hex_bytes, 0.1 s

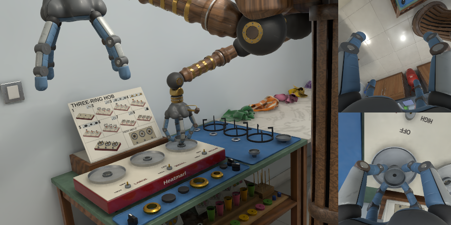R 5 540 1579, 0 100 0, -99 0 -15, 59, tips 0 -40 178, 40 0 177, 0 39 178, -39 0 178. L -191 81 718, 0 100 0, 51 0 86, 195, tips 0 110 179, 110 0 179, 0 -110 179, -110 0 179. Base. Camera 661, -2 25 97, 100 10 0

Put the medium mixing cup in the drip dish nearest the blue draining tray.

7FF7FC843800800800C5E800800800800800800800800800800800800800800800800800800000800800800800800800800800800800800800800800800
